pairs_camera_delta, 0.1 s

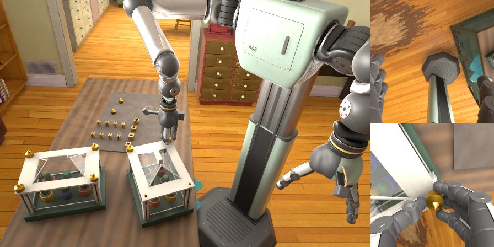R -67 58 1025, -6 78 63, 8 -62 78, 20, tips 0 -16 144, 23 10 144, 0 21 147, -23 11 145. L 291 162 588, -6 78 62, -91 -30 29, 126, tips 0 76 145, 23 -74 147, 0 -74 147, -23 -74 147. Base. Camera 847, 6 -79 -61

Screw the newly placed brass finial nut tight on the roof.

R: position x=-1 y=-1 z=+0 rotation rx=-1.7 ry=+21.3 rz=+16.6 grip=-14 thumb thumb_x=+0 thumb_y=+10 thumb_z=-5 index index_x=+0 index_y=+0 index_z=+0 middle middle_x=+0 middle_y=-15 middle_z=-5 ring ring_x=+0 ring_y=-1 ring_z=+0 | L: position x=+0 y=+0 z=+0 | base forward=+0 left=+0 turn_left=+0.0
